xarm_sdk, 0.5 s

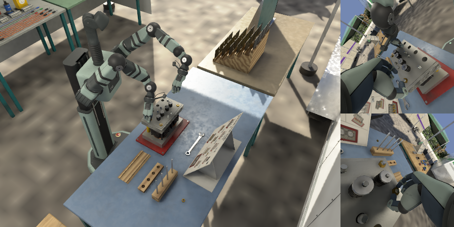R 419 -133 198, 0 0 -100, 10 -99 0, 10, tips 14 23 90, 15 56 91, 6 36 60, -8 33 54. L 521 71 282, 0 0 -100, 21 98 0, 15, tips 14 -20 91, 14 -58 91, 5 -37 63, -8 -34 55. Base. Camera 885 -1115 1428, -22 64 -74, 95 31 -1
right.set_servo_cartesian([418.8, -132.8, 198.0, -179.9, 0.1, 5.9])
right.set_gripper_position(108)
right.move_thumb(14.1, 22.9, 90.3)
right.move_index(14.7, 55.6, 91.3)
right.move_middle(5.7, 36.0, 59.8)
right.move_ring(-8.1, 33.4, 53.9)
left.set_servo_cartesian([521.3, 70.9, 281.7, -179.9, 0.2, 167.9])
left.set_gripper_position(153)
left.move_thumb(14.1, -20.3, 90.7)
left.move_index(14.1, -58.5, 91.5)
left.move_middle(5.2, -36.5, 62.5)
left.move_ring(-8.3, -34.0, 55.2)
base.move(0.0, 0.0, 0.0)

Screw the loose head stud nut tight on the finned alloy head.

right.set_servo_cartesian([420.0, -134.1, 197.6, -179.8, 0.1, 68.0])
right.set_gripper_position(111)
right.move_thumb(14.2, 23.1, 90.0)
right.move_middle(5.7, 36.5, 61.3)
right.move_ring(-8.1, 33.4, 55.1)
left.set_servo_cartesian([522.4, 70.0, 281.1, -179.9, 0.2, 167.9])
left.set_gripper_position(151)
left.move_thumb(13.6, -20.2, 89.9)
left.move_index(14.1, -58.5, 92.1)
left.move_middle(5.2, -36.6, 62.7)
left.move_ring(-8.3, -34.0, 54.6)
